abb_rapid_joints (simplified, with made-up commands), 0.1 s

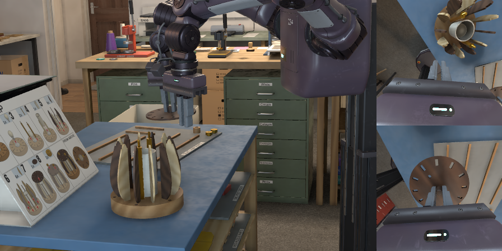R joints 120 39 -121 107 -75 21 -85, 455 -188 169, -7 0 -100, 86 -51 -6, 15. L joints 129 44 -124 109 -74 26 4, 463 209 218, -1 -6 -100, 55 -84 4, 8. Torso joints 772. Base. Camera 668 1698 574, -14 -96 -24, -99 15 -4
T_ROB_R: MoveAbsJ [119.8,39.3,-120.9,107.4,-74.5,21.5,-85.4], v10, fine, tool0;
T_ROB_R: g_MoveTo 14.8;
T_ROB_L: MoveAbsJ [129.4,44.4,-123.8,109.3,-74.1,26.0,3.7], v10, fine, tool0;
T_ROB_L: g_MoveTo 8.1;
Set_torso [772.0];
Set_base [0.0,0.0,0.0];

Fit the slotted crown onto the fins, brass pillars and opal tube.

T_ROB_R: MoveAbsJ [121.4,37.5,-122.7,107.7,-72.4,23.0,-83.8], v80, fine, tool0;
T_ROB_R: g_MoveTo 0.0;
T_ROB_L: MoveAbsJ [129.3,44.6,-124.0,108.6,-74.2,26.5,2.6], v40, fine, tool0;
T_ROB_L: g_MoveTo 9.0;
Set_torso [773.1];
